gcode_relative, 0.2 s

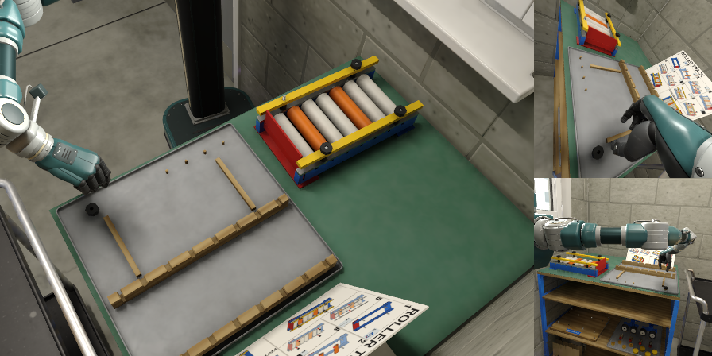R 547 -464 133, 0 1 -100, 54 84 1, 23, tips 15 21 125, 15 73 126, 6 44 74, -10 40 66, -22 39 60. Base. Camera 1144 -377 1013, -45 25 -86, 41 91 5

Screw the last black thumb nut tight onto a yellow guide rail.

G91 G1 X-3.5 Y-18.3 Z-27.8 A0.5 B0.0 C2.7 S22.2
